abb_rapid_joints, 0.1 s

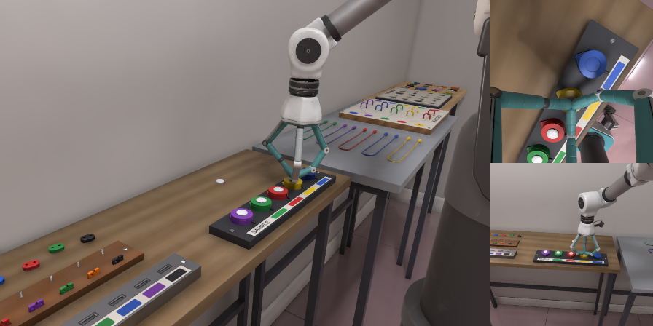R joints 74 72 -116 94 -101 50 29, 381 -411 15, 0 0 -100, -100 2 0, 0, tips 0 -5 168, 5 3 168, -5 3 168. Torso joints 508. Base. Camera 21 338 374, 51 -78 -35, -82 -56 6
MoveAbsJ [74.3,71.9,-116.2,94.3,-100.7,49.7,29.1], vmax, fine, tool0;
g_MoveTo 0.0;
Set_thumb [0.0,-5.2,167.5];
Set_index [5.1,3.5,167.5];
Set_middle [-4.9,2.9,168.1];
Set_torso [507.6];
Set_base [0.0,0.0,0.0];

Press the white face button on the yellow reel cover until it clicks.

MoveAbsJ [73.0,70.7,-116.3,92.8,-100.6,48.2,29.0], vmax, fine, tool0;
Set_thumb [0.0,-2.2,166.0];
Set_index [1.7,1.7,166.0];
Set_middle [-1.2,0.3,166.3];
